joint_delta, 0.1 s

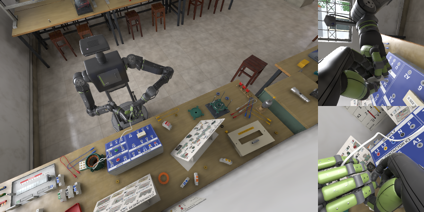R joints 17 11 -41 123 3 -49 109, 457 81 1015, 27 96 -12, 95 -29 -13, 0, tips 17 37 106, 19 57 107, 7 45 63, -10 43 56, -22 41 51. L joints 65 53 -58 115 106 -52 -80, 452 76 1032, 55 -40 -73, 47 88 -13, 9, tips 15 -35 124, 21 -66 125, 4 -53 126, -12 -54 122, -28 -54 109. Torso joints 413. Base. Camera 1011 58 2018, -48 18 -86, 42 91 -4

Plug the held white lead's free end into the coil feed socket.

Rt501509496i502490493m500500500r500499500l500500500 L500500500500500500500499t500501500i500500500m500506499r500505500l500505500 B500500500
